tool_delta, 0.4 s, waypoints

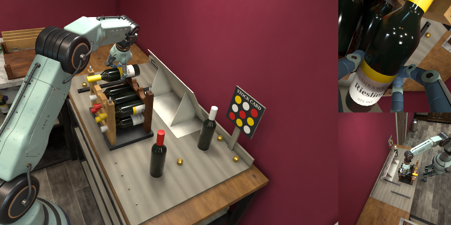R -173 598 983, -21 91 35, -47 -41 78, 37, tips 0 -59 146, 7 8 144, -3 8 146. Base. Camera 868, 7 65 76, 99 -11 0

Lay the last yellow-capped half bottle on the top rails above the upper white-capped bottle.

R499496503500500501497t500544490i471479471m532475464 B500500500
